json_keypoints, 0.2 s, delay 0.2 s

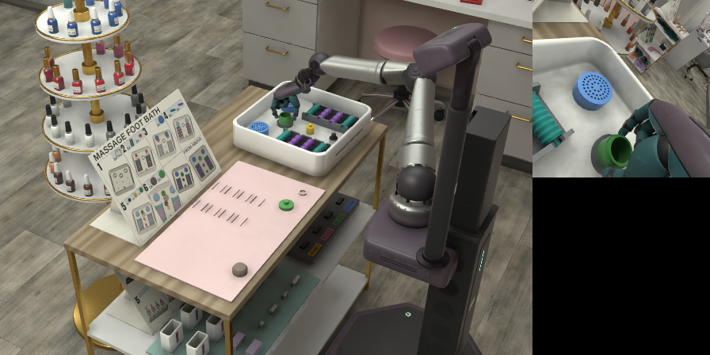R 631 -261 64, 0 -1 -100, 95 30 -1, 30, tips 15 15 125, 15 75 126, 7 45 63, -10 43 56, -22 42 51. Base. Camera -449 1700 1474, 41 -69 -60, -86 -51 0
{"arm": {"points": [630.9, -258.8, 183.7, 607.0, -268.1, 63.8, 654.6, -253.1, 63.5], "thumb": [15.1, 15.1, 124.5], "index": [14.7, 75.0, 125.8], "middle": [6.8, 45.0, 62.8], "ring": [-10.3, 43.0, 56.2], "little": [-22.0, 42.1, 51.2]}, "base": [0.0, 0.0, 0.000]}

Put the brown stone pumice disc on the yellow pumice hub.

{"arm": {"points": [608.0, -200.1, 232.5, 580.5, -210.6, 112.6, 635.5, -193.2, 112.4], "thumb": [15.1, 11.1, 124.5], "index": [14.7, 83.0, 125.8], "middle": [5.8, 44.0, 73.0], "ring": [-10.3, 40.3, 64.0], "little": [-21.8, 40.5, 55.9]}, "base": [0.1, 0.0, 0.000]}
